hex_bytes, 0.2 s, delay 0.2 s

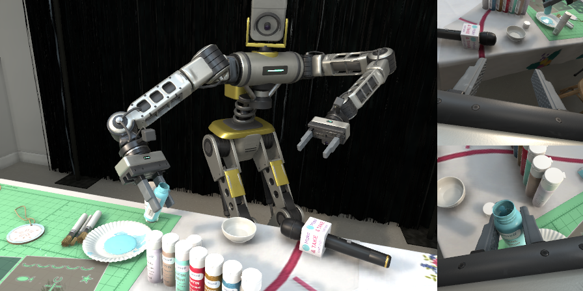R -113 371 641, 52 68 -52, -59 -16 -79, 31. L 282 322 886, -61 42 -67, -74 0 67, 70. Camera 481, 1 34 94, 100 -3 0

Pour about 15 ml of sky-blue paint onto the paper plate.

91A64695282096B8AAC108008007FF8008008005D6
